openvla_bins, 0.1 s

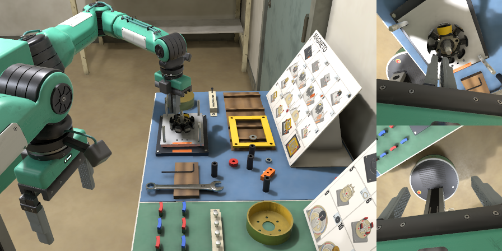R -192 131 607, 2 82 57, -31 54 -78, 110. L -43 -52 1199, 3 82 57, 77 34 -54, 6. Base. Camera 731, -2 -82 -57

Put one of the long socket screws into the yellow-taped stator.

128 128 128 128 128 128 255 128 127 127 128 128 128 1 128 128 128
